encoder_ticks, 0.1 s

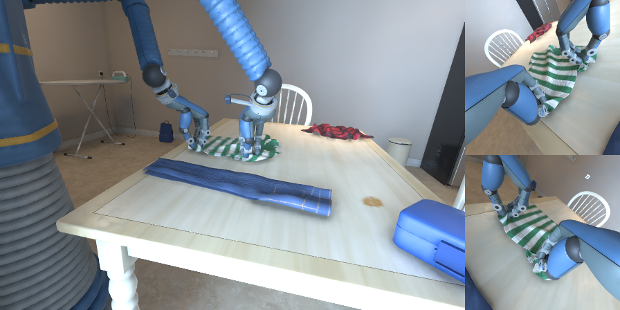R joints 102 6 -9 64 -110 48 56, 791 -271 25, 1 4 -100, 46 89 4, 0, tips 29 71 190, 37 93 196, 7 97 196, -22 101 194. L joints 103 -12 39 92 60 56 -46, 655 -81 25, 3 0 -100, -98 -20 -3, 2, tips 30 -69 191, 37 -95 197, 7 -99 197, -22 -102 194. Torso joints 304. Camera 257 -1018 325, 50 80 -32, 85 -52 5
3207,2116,1946,2774,793,2589,2685,0,29,71,190,37,93,196,7,97,196,-22,101,194,3225,1915,2491,3094,2735,2689,1528,2,30,-69,191,37,-95,197,7,-99,197,-22,-102,194,304

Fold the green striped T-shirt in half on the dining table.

3206,2118,1948,2773,795,2591,2682,0,30,80,188,37,83,194,7,93,196,-22,97,194,3224,1911,2489,3094,2729,2695,1536,0,30,-80,188,36,-84,194,7,-93,196,-22,-97,194,304
